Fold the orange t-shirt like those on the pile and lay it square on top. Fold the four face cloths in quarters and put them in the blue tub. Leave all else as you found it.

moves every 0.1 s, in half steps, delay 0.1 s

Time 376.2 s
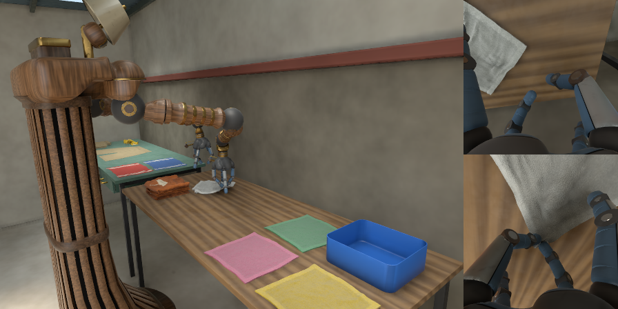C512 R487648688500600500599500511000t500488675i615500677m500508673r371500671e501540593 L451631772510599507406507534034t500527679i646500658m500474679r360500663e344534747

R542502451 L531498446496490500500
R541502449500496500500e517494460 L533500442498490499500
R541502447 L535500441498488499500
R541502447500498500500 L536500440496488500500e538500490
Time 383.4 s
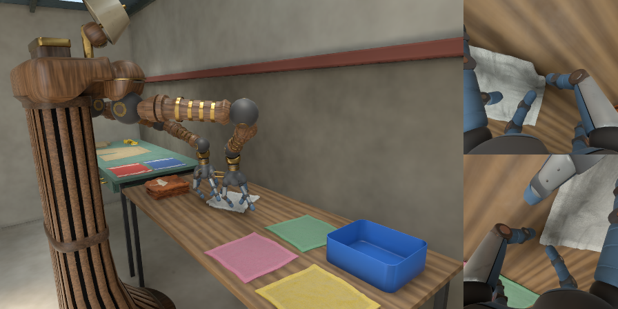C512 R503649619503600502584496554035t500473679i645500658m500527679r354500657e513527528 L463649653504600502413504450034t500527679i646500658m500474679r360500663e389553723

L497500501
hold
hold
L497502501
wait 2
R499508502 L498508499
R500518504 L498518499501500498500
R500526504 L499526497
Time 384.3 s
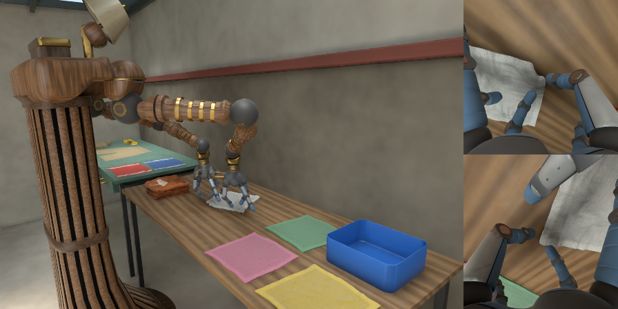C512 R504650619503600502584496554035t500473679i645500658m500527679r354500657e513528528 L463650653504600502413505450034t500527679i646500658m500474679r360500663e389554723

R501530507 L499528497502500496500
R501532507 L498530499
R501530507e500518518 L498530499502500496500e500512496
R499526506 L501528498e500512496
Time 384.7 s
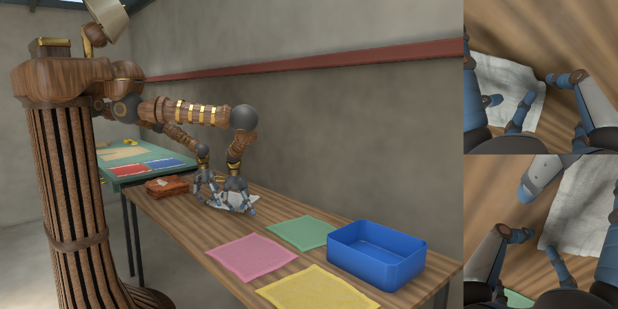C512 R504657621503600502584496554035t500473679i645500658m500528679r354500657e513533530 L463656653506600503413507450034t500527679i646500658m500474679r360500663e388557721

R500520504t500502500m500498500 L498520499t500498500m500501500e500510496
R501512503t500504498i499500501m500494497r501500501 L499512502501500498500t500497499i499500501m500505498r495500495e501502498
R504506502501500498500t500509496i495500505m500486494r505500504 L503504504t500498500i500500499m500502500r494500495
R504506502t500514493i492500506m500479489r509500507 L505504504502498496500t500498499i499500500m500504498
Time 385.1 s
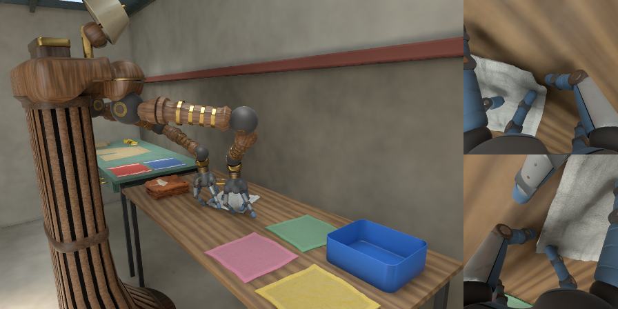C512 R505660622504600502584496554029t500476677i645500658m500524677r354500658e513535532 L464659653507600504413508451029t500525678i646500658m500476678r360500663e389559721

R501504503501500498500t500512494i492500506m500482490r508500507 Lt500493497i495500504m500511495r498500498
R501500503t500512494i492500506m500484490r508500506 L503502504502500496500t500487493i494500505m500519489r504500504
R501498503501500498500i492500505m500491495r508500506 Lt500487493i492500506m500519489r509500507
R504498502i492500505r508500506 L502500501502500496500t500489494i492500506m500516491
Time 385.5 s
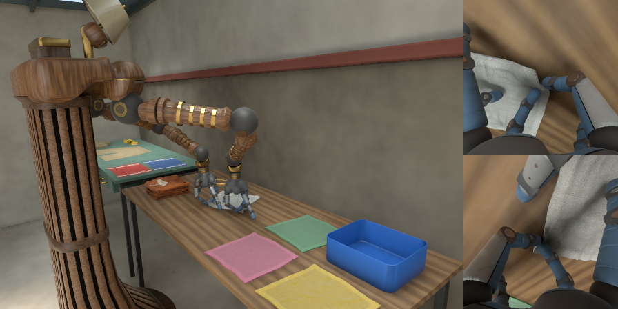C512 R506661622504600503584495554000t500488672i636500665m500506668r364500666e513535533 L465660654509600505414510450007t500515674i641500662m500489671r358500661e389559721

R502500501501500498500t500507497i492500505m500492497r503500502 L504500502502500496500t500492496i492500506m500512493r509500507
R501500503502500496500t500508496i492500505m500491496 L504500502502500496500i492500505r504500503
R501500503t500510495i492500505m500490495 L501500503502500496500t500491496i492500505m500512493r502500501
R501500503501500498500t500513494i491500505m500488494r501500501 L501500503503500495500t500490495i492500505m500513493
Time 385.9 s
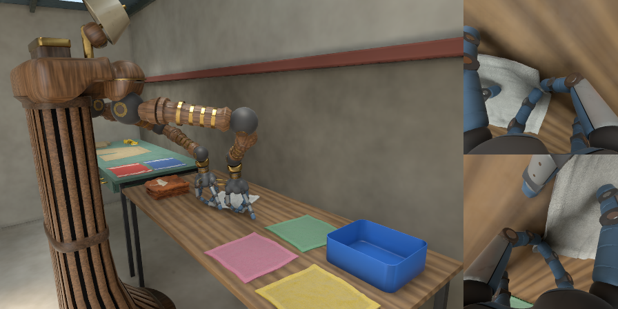C512 R507660623506600504584493554000t500487674i626500672m500505669r371500671e513535533 L466660654511599506414512450002t500513673i631500668m500491671r370500670e389559721

R503500504502500496500i491500504m500487494r503500501 L501500503503500495500i493500504m500513492
Rt500514493i493500503m500486493 L500500500503500495500t500489494i493500504m500514491r504500502
R500502500t500513492m500486491 L500502500i492500504m500515491r505500503
R500502500501500498500t500512493m500485490r505500503 L500502500501500498500r506500503
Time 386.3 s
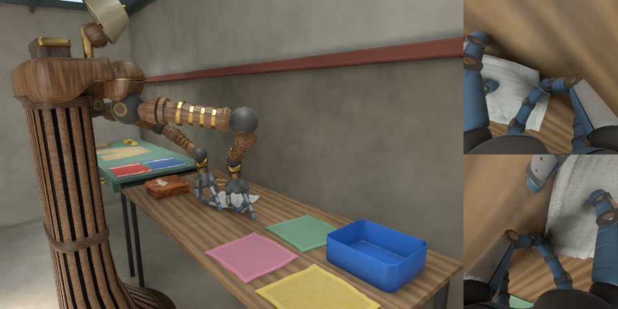C512 R507660624508600505584491554000t500491675i618500676m500504672r374500672e513535532 L466660655514599508415517451002t500513674i623500673m500491672r373500672e388559721

Rr507500504 Lt500489493i494500503r505500503
Rt500512492 Lt500488493m500516490r504500502
Rr503500501 Lr504500502
Rr502500500
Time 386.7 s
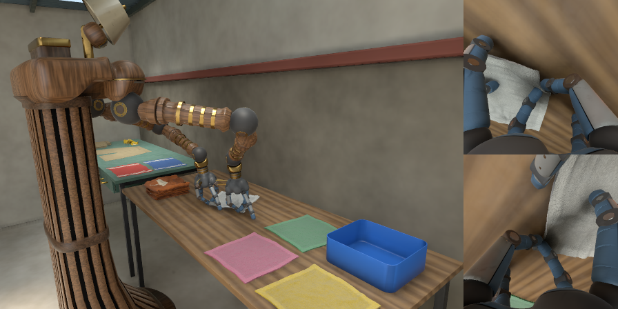C512 R508660624508600505584490553000t500491675i618500676m500504672r381500676e512536532 L467660655515599508415517451002t500513675i616500677m500491673r380500675e388559721

Rr502500500 Lm500516489
Rr503500501 Lt500487492r502500501
Lr502500501
Lm500517489
hold
Lr501500500
hold
Lr501500500
Lr502500500
R498500499 L497500501
R498492499 L497494501
R497484501 L497488501
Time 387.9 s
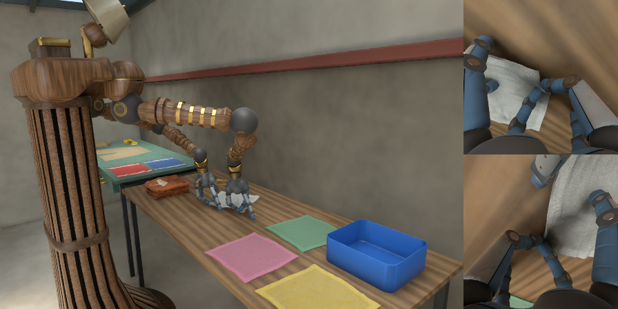C512 R508660624508600505584490553000t500491675i618500676m500504672r384500677e512536532 L467660655515599508415517451002t500513675i616500677m500491673r385500677e388559721

R498476504 L499482502
R502472505 L501480503
R504468506499500502500e504474511 L502478505499500502500
R504468511 L501476507
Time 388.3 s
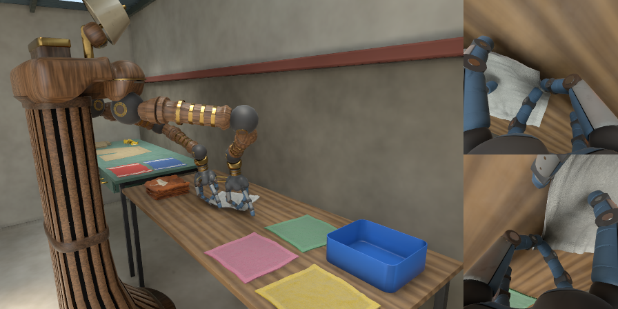C512 R508655624508600505584490553000t500491675i616500676m500504672r384500677e513533532 L467656655515599508415517451002t500513675i616500677m500491673r385500677e388557722

R506464516499498502500 L504474511498498504500
R507464521496498503500 L506474514497496505500e500480509
R510464525496498503500 L508474520496498505500e500478509
R512464530498498504500 L509476522496498505500
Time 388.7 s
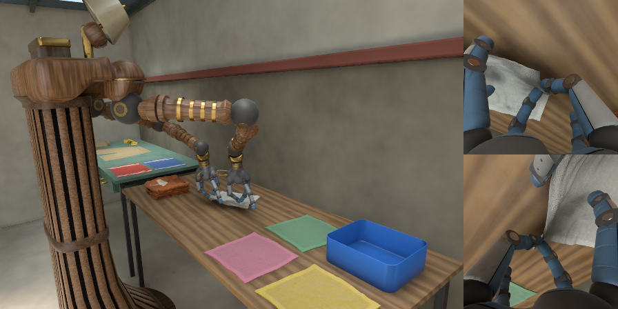C512 R509648627506600504584493554000t500491675i616500677m500504672r384500677e514527534 L468650657512599507415514449002t500513675i616500677m500491673r385500677e388554723

R516466535497496505500 L512476526497496505500
R518470540496496505500 L513476528496496507500
R518476545496496505500e502492550 L515480534494496508500
R521480548496496505500e501498552 L516486537494496508500
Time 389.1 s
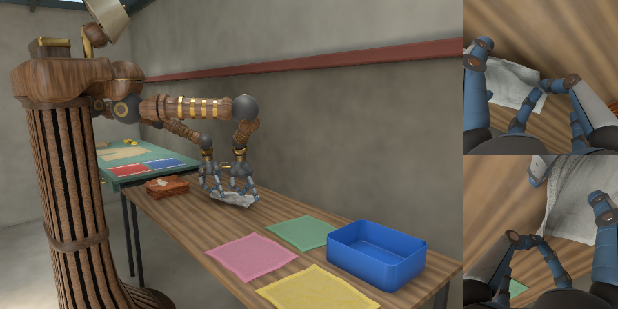C512 R513640635503600501582497556000t500491675i616500677m500504672r384500677e514524540 L471645663508600504416509447002t500513675i616500677m500492673r385500677e388550725

R522484551496496505500e500504555 L517490537494496508500
R523488553497496505500e498508559 L517492537496496509500
R525494554497496505500 L518494540496496509500
R524504552496496505500 L517502539494496508500
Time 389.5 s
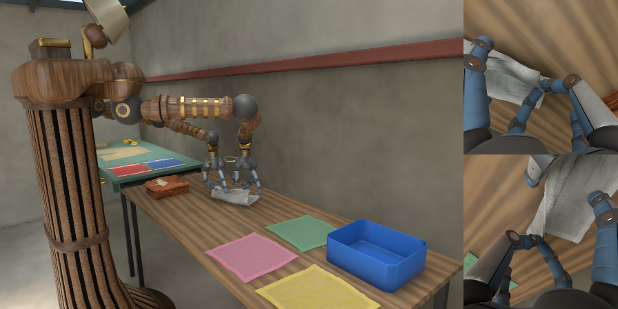C512 R518637646499600498581502559000t500491675i616500677m500504672r384500677e514524552 L474642671501600500417501444002t500513675i616500677m500492673r385500677e388549725

R522512551496496505500 L517508539494496508500e508502493
R523514549496496503500 L516510537496496509500e514500489
R519520543496496503500 L516514532496496507500e512504488
R518524540498496504500 L513518528495496506500
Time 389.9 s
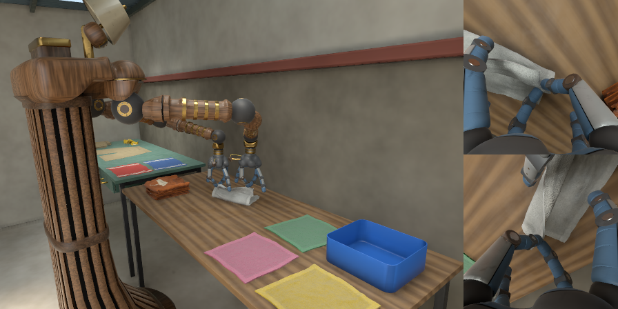C512 R523638657494600495579508561000t500491675i616500677m500504672r384500677e512529565 L478643680494600495419492442002t500513675i616500677m500492673r385500677e390549724

R516528537498496504500 L511520528497496505500
R514530531498498504500t500495504i530500481m500509507r470500481 L510522525497496505500
R510530525497498501500t500498504m500507507 L509522518498498504500
R510532520498498499500m500506506 L506522514498498504500
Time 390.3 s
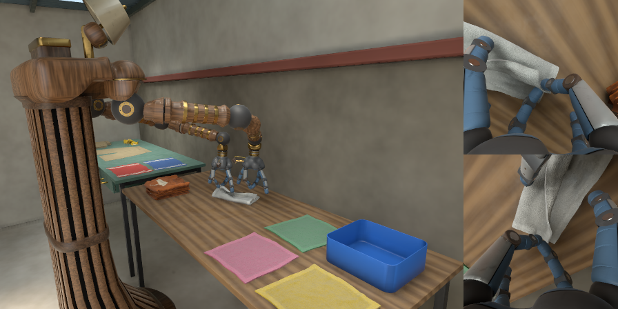C512 R527644665490599492577512563000t500490676i621500674m500505673r379500675e508536577 L481648686489599491421486440002t500513676i616500677m500492673r385500677e392551721

R506532516500498500500t500503501m500500502e484524537 L504522511
R505530512500500500500t500505500m500496500e486520533 L502522510499498502500
R501522507500500500500t500505500m500495500 L500516504
Rt500506497i499500501m500491495r501500500 L499506502500500500500
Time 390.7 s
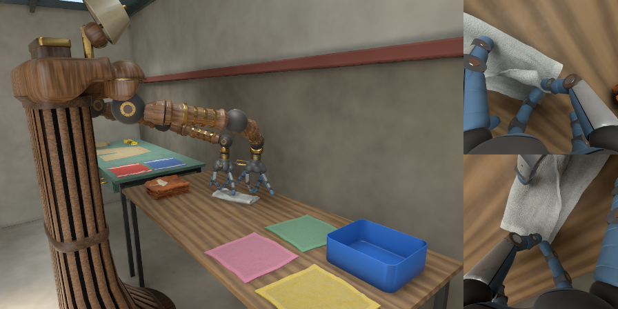C512 R529651669490599491576514564000t500491679i645500658m500510679r355500658e505541584 L482652688487599490422483439002t500513676i616500677m500492673r385500677e394554719

Rt500514491i493500506m500479487r504500503
Rt500512493m500482489r508500506
R498500499t500506497i492500506m500492496r508500506
R504496493500498500500t500502498m500496497r506500504 L499504502501498498500
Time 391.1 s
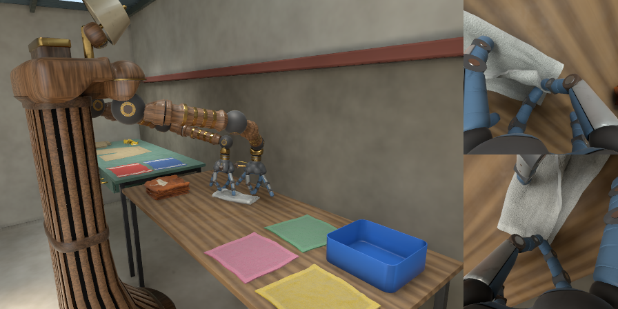C512 R529652669489599491576514564000t500493678i641500662m500507678r358500661e504542585 L482653689487599490422483439002t500513676i616500677m500492673r385500677e394555718

R517482479503494499500t500499499i501500499m500499498r499500500 L503512504504492495500
R533466465504492497500t500496499i507500494m500504499r493500495 L504518506509488491500
R543458452504488495500t500491500i509500493m500509500r491500493 L504516506510486489500
R544456450507484495500t500494500m500507501e523466444 L503512508509486491500
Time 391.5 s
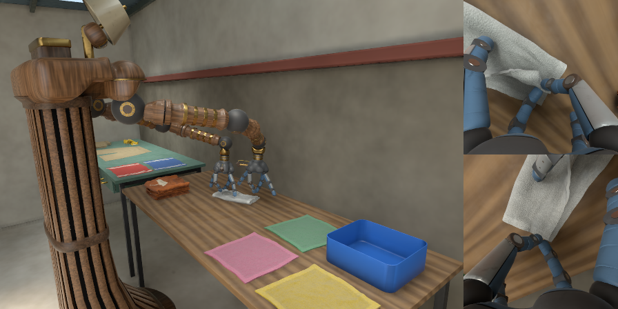C512 R533649666491599492573512567000t500491678i639500663m500509678r359500662e507540580 L483655690491599492425488435002t500513676i616500677m500492673r385500677e393556719

R537460456507482495500t500491501m500509501r495500496 L505508509505490494500
R527468462506476496500t500495501i501500499 L505504509504494495500t500487493i501500500m499515490r498500500
R520474468504470497500t500494500m500507500r497500497 L505502509504494495500t500493497i511500494m499507496r489500495
R517476470504468497500r499500499 L505502509502492496500t500505501i520500489m499492503r478500488
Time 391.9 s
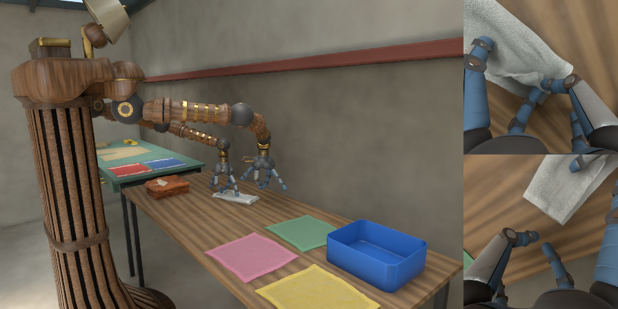C512 R542640656495600496563506577017t500481679i646500658m500518678r355500658e511533567 L485657692496600497430495429002t500513676i616500677m501492673r385500677e391556720

R510480474504468497500t500495500m500506501e506486470 L505502509502492496500t500510503i527500482m499486505r478500486
R505486476504468497500e505484471 L504500511504494495500t500510503i520500486m499485506r484500489
R498490481504470497500t500495500m500506500 L504500511504494495500t500511502i512500490m500485504r487500490
R496492485504474497500m500504500 L505500513502494496500t500505501i505500496m500493502
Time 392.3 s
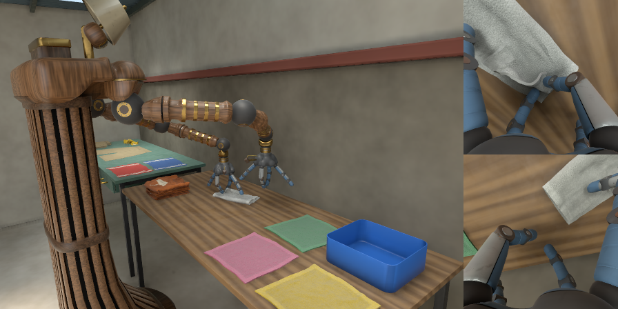C512 R545636651498600498542502591028t500476679i646500657m500524679r354500657e513529560 L486657694499600499434498425021t500521678i641500662m500481678r362500664e391556720

R494494490503480499500t500494500m500506500 L506500514t500505500m500494500e506494496
R493498492501486498500 L509500518t500502500m500498500
L514500522t500503500m500497500
R496502498500498500500 L516502526t500503500m500497500
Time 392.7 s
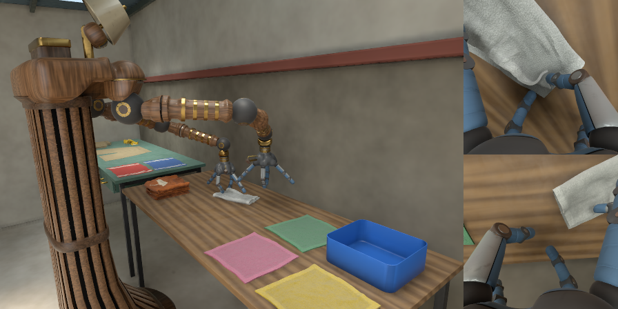C512 R544634648500600500527500596040t500470679i646500657m500529679r354500657e514528555 L488657697500600500436500423036t500528679i646500657m500472679r354500657e391556720

L517500528
L515500528t500503500m500497500
L513500524
L509496518
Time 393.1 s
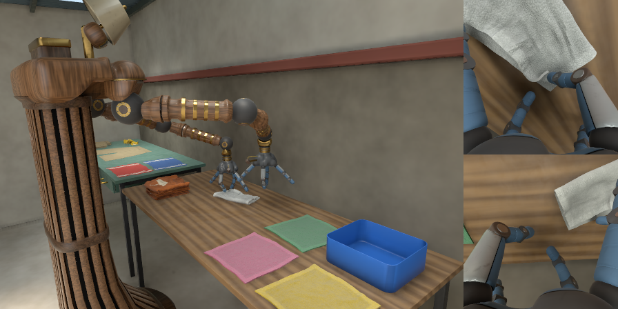C512 R544635648500600500526500597042t500469679i646500657m500531679r354500657e514528555 L492657703500600499436499423042t500531679i646500657m500469679r354500657e393556718

L506486514
L503474512
L502458510e502472510
L500442509
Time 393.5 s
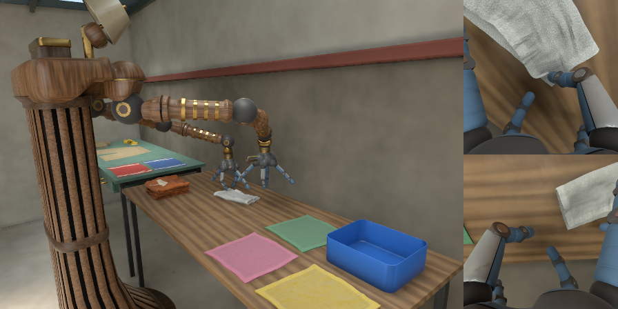C512 R544635648500600500526500597042t500469679i646500657m500531679r354500657e514528555 L494654707500600499436500423045t500532679i646500658m500468679r354500657e394555718

L498432508
L497440505
L498466504
hold
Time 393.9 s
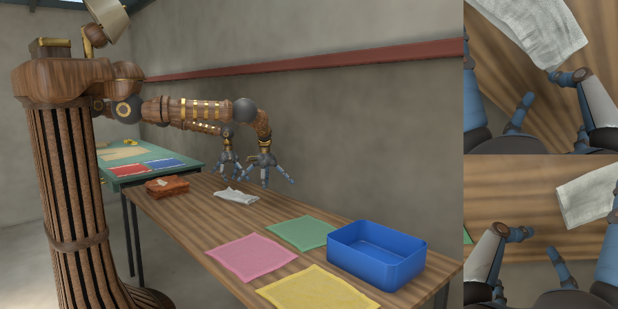C512 R544635648500600500526500597042t500469679i646500657m500531679r354500657e514528555 L494641709500600500436500423045t500532679i646500658m500468679r354500657e393547722

hold
hold
R497500501500494500500t500499500m500501500 L488492503
R496500500500488500500 L479482507500502500500
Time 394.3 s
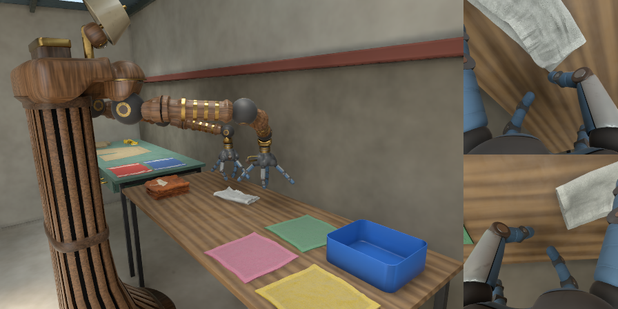C512 R544635648500600500526500597042t500469679i646500657m500531679r354500657e514528555 L494640709500600500436500423045t500532679i646500658m500468679r354500657e393547722

R496500500500486500500 L470476512e478482523
R496500500502484501500 L465474512500504500500
R495500502502480501500 L463472513
R495502502502478501500 L459468516500504500500
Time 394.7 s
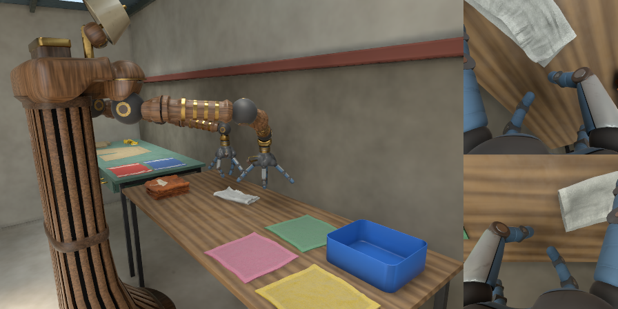C512 R544635648499600501516499599044t500468679i646500657m500532679r354500657e514528555 L489635711500600500434500425045t500532679i646500658m500468679r354500657e388544727

R494504504503476499500 L455466516500504500500
R492504503503474499500e501502507 L449468513499504502500
R489504504502472501500 L445470513499504502500e455482529
R488506505502472501500 L444470515499504502500e453478528
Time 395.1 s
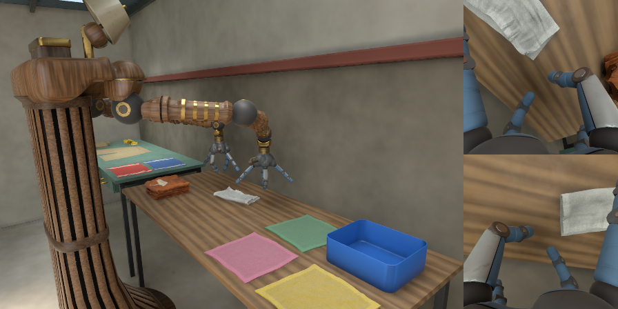C512 R542636649499600502497498600044t500468679i646500657m500532679r354500657e514529554 L479628714501600500432501427045t500532679i646500658m500468679r354500657e378540734

R488508507503470499500 L440474513499504502500e451480527
R487510509503470499500 L437478510499506502500
R485512508502470501500 L436480509
R482512509502470501500 L436482509500504500500
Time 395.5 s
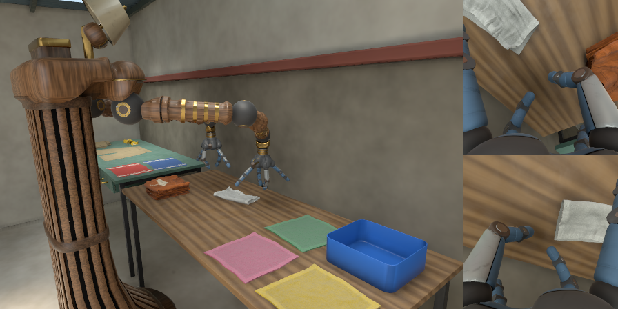C512 R540637651498600503475496597044t500468679i646500657m500532679r354500657e513530555 L466622717500600500429501429045t500532679i646500658m500468679r354500657e366536740

R481514511502468501500 L432486507
R481516511502468501500e497510514 L431486504499504502500e442488518
R483518512503470499500 L432488502e443486517
R483518512503470499500 L431488500499504502500e442492514
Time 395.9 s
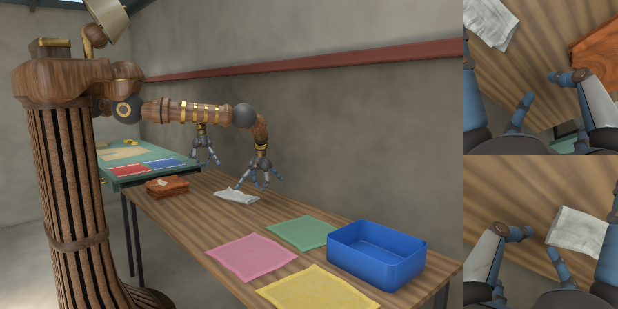C512 R537640653496600504452495588044t500468679i646500657m500532679r354500657e513533556 L452619718501600501427501431045t500532679i646500658m500468679r354500657e352534745

R481520511502470501500 L431490500e443490512
R481520511502472501500 L432490498499502502500
R481522511502474501500 L433492496499504502500
R484522510503474499500 L436494495
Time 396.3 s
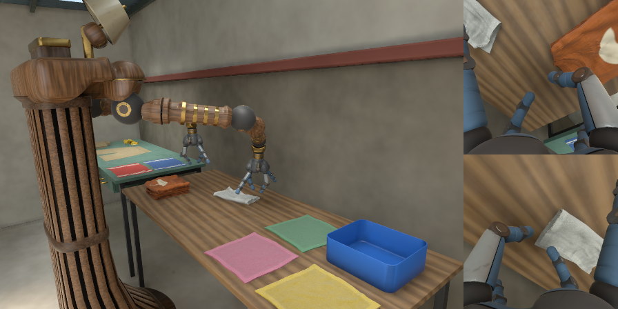C512 R533644656495600504434494575044t500468679i646500657m500532679r354500657e512536559 L437616718501600501426501433045t500532679i646500658m500468679r354500657e338532748

R484522510503478499500 L440496495499502502500
R482526509502482501500 L444498493499502502500
R481538511 L450498493e459490502
R484548510e491526522 L454498493500502500500
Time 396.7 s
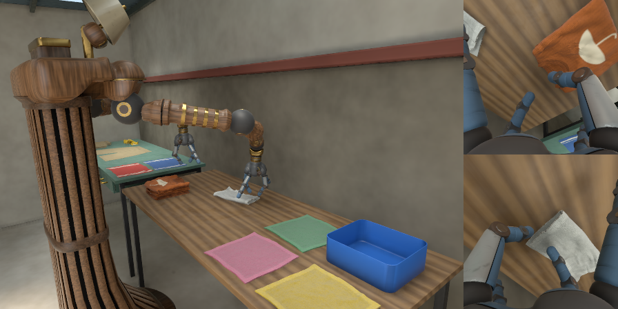C512 R529650658494600505422492562044t500468679i646500657m500532679r354500657e511540561 L424615717500600500424500434045t500532679i646500658m500468679r354500657e326531749

R488548505e491524518 L461500494
R495538502 L467500495499502502500
R498522499 L479500497
hold
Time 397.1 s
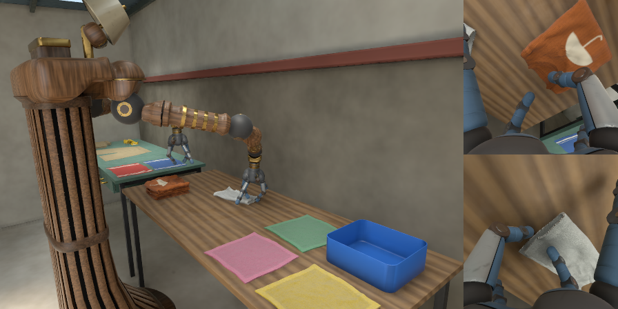C512 R527659660494600504421492561044t500468679i646500657m500532679r354500657e510545565 L416615716500600500424500435045t500532679i646500658m500468679r354500657e318529749

R499506497
hold
hold
Rt500498501
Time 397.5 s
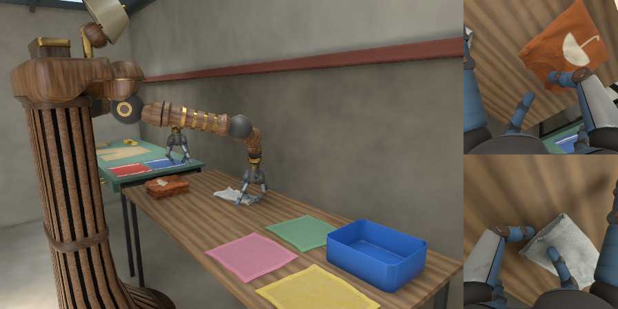C512 R527659660494600505421492561043t500469678i646500657m500532679r354500657e509546565 L415615716500600500423500436045t500532679i646500658m500468679r354500657e317529749

R498506499t500501500m500497499
R496506500t500506497i496500503m500489495r504500503
R495506502502500501500t500511495i493500506m500482492r507500506
R494504504t500516492i492500506m500475487r508500506
R495500502501500503500i492500506r508500506
R495500502t500510496i492500506m500486493r508500506
